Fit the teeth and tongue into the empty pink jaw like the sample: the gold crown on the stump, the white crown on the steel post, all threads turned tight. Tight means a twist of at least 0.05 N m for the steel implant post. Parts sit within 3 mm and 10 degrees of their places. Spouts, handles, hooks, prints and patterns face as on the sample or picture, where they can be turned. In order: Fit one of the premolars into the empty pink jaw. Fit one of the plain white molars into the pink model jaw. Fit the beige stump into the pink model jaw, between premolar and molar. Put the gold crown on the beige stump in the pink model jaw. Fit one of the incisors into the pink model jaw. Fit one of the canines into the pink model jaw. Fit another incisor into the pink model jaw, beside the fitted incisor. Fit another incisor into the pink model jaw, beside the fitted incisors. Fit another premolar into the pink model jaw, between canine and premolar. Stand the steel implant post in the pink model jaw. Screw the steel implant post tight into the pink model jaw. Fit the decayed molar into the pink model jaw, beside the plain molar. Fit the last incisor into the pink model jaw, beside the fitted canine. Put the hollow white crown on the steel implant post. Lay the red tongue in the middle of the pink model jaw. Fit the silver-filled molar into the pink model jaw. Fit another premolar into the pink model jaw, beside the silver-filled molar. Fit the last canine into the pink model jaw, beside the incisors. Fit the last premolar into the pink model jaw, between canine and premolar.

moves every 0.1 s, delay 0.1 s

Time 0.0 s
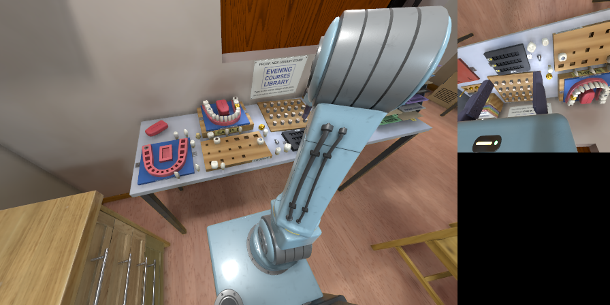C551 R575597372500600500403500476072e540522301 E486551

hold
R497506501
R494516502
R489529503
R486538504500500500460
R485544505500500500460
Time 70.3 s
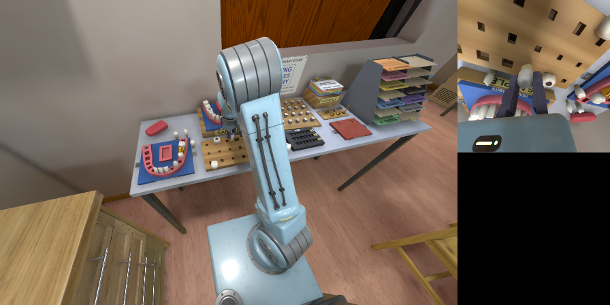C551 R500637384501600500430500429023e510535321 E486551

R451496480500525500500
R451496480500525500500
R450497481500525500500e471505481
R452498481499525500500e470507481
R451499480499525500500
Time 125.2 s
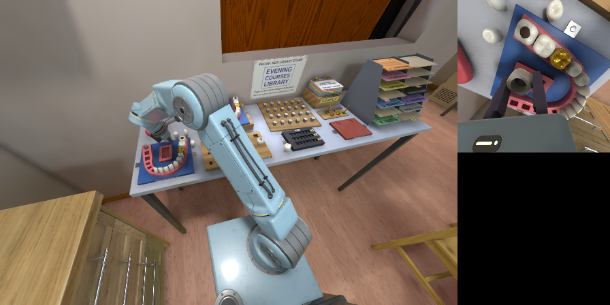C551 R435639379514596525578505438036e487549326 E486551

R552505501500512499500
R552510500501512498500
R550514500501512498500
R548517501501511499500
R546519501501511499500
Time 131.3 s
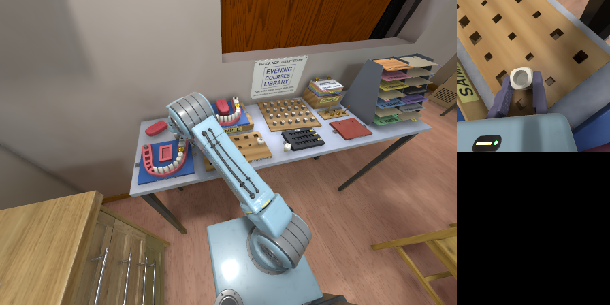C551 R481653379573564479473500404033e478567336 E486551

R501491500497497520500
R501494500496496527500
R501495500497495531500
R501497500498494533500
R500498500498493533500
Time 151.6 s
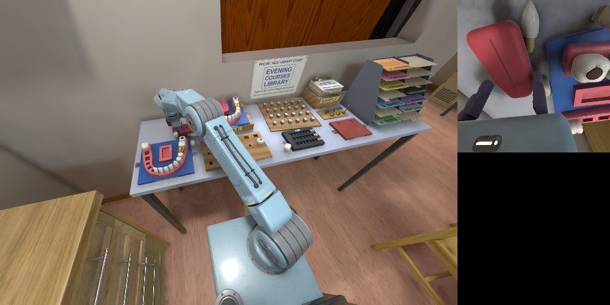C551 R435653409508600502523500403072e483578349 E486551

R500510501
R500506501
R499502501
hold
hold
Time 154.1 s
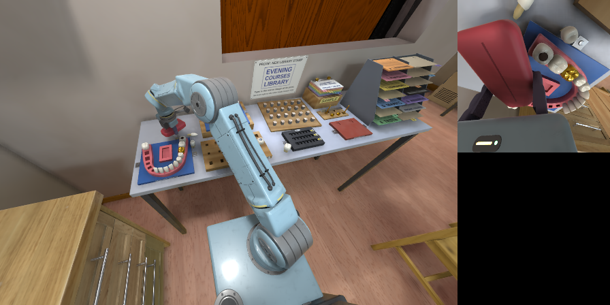C551 R435638391503600505584500445066e493557339 E486551

R496508476500469500500
R495510477501469500500
R494514478501470500500
R494516480501473500500
R495515486501480500500
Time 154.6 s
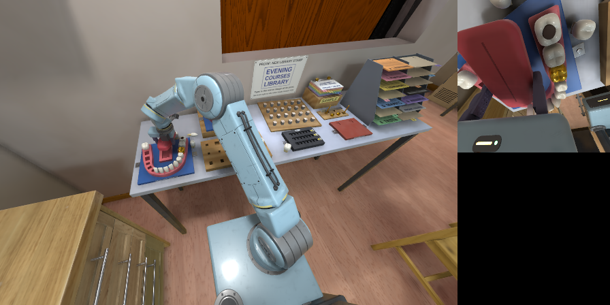C551 R433643378500600507600500501066e495553337 E486551

R495512489501486500500
R498507494500492500500
hold
R500500501500500501500
hold
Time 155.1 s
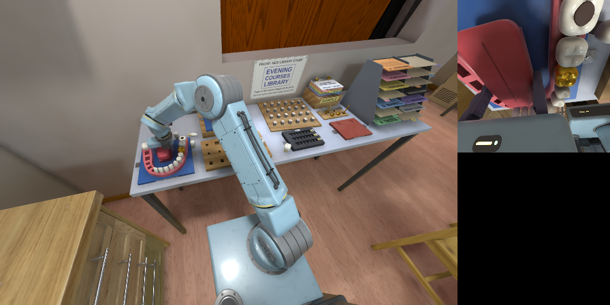C551 R431648373498600508597500524066e495554338 E486551

hold
R500502499
R499505499
R499508499500499501500
R500509500
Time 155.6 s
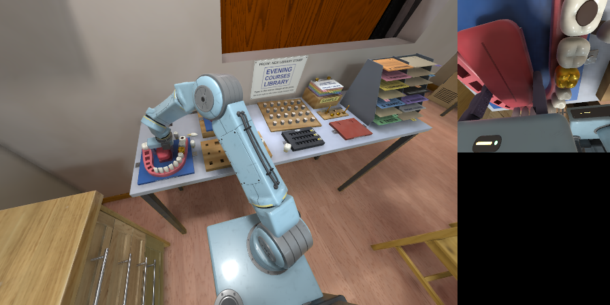C551 R431649373497600508597501524066e495554338 E486551

R500509500
R500509500
R500505500
hold
hold
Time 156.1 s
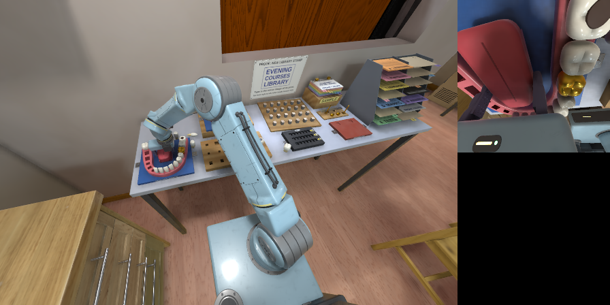C551 R430652373496600508597502525066e494556339 E486551

R500503500
R500501500500500500510
R501500500
R503500500
R502499501
R501497501
R500490500
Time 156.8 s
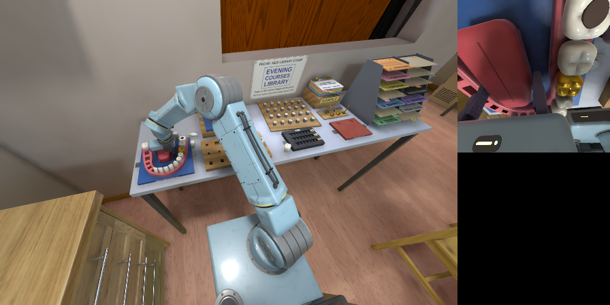C551 R431652373496600508597502525072e495555339 E486551

R502480500500501500500
R509473500500504500500
R518472501499507500500
R531479503499512501500
R542488504499516501500
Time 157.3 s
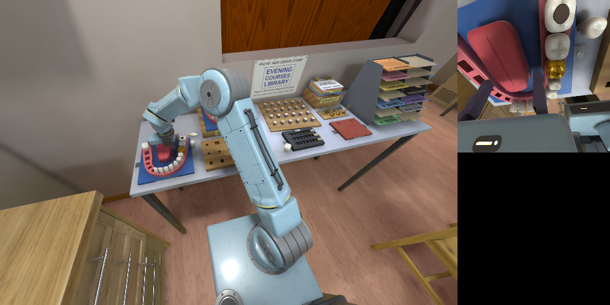C551 R435642374496600508598502520072e500549336 E486551

R547494504498517501500
R549497504498518501466
R548498505498518500500
R547498504498519500500
R547499504498519500500
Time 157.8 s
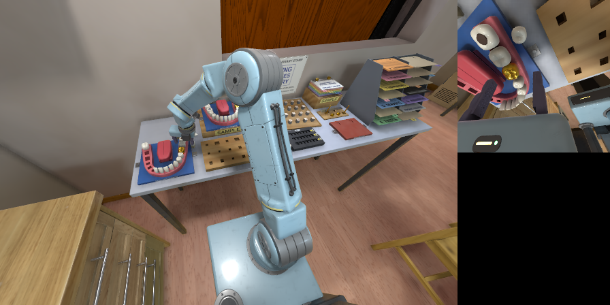C551 R460638376497600506599504488060e514539331 E486551

R546500504499518500500
R545500505499517500500
R545500505498518500500
R546501505498518500500
R545501505499518500500
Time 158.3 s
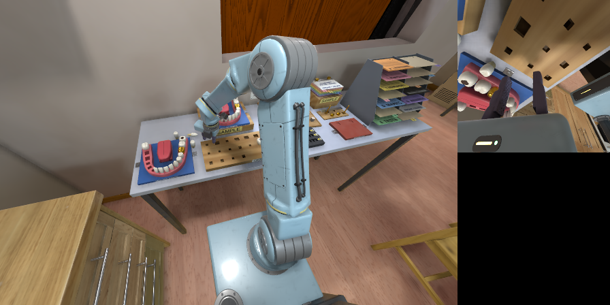C551 R485637378498600504589503455038e526534327 E486551

R545501505499519500500
R544502505499518500500
R544502506499518500500
R543503506499518500500
R544503506499518500500
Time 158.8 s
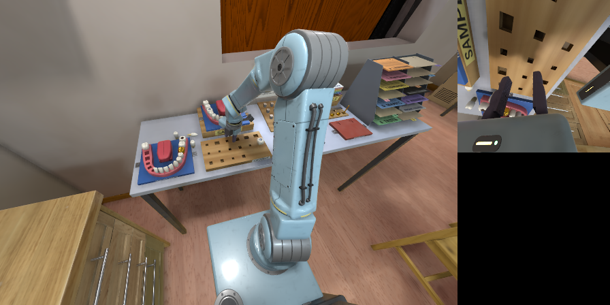C551 R509638381499600503569503427038e535532324 E486551

R544504506499518500500
R544504507499519500500
R541505507499518499500
R539506507499517499500
R534508506499514500500
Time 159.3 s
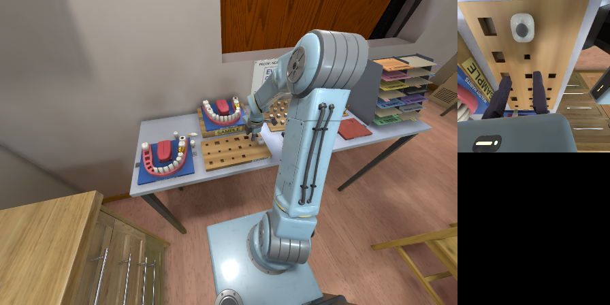C551 R532640384500600501540501408038e543532325 E486551

R524509505499510500500
R514509503500506499500
R506506501500503499500
R502502500
hold
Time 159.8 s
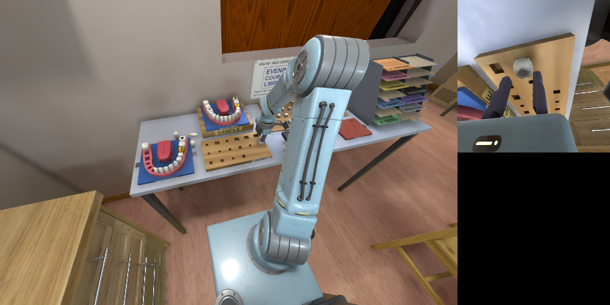C551 R544645387500600500524500403038e547535329 E486551

hold
R499503500500499500500
R499508500
R500514500500499501500
R500517501
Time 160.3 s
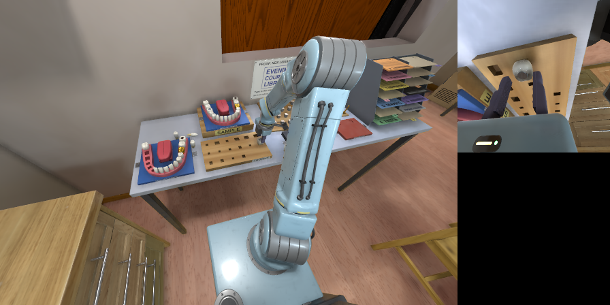C551 R544647387500600500525500403038e547535330 E486551

R500513501
R499507502
hold
hold
R500499500500500500488
hold
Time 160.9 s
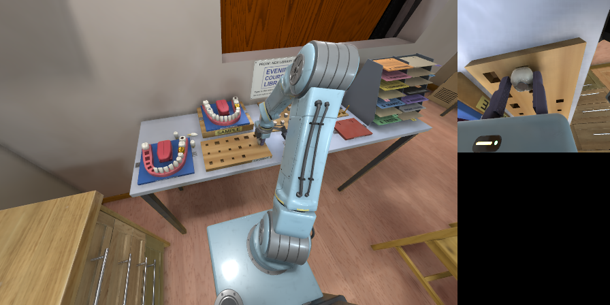C551 R544652387500600500525500403038e548538333 E486551

R500500500
hold
hold
R500500500500500499493
R500500500500500499504
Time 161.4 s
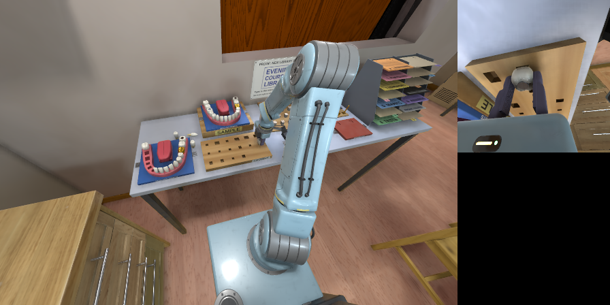C551 R544652387500600500525500403031e548538333 E486551

hold
hold
hold
hold
R500490500
R498480499
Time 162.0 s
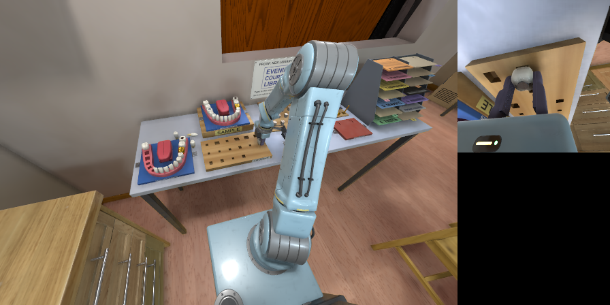C551 R544651387500600500525499403031e547538333 E486551

R488474497500503500500
R476475495500507500500
R462480493500511500500
R452486490500514500500
R447491489500515500500
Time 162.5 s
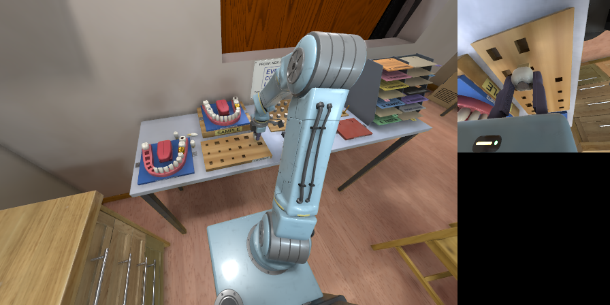C551 R534640385500600500515500401031e541532325 E486551

R445492489500515501500
R446491490500515501500
R446492490500516500500
R445493490500516500500
R446493491500515500500
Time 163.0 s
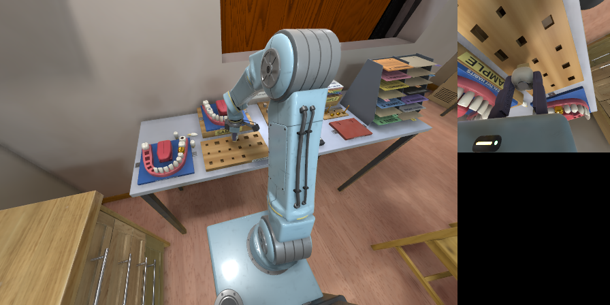C551 R505635380500600500487500401031e528531321 E486551

R447493491500515500500
R446493491500515500500
R446494490500516501500
R446494491500516501500
R447495491500515500500
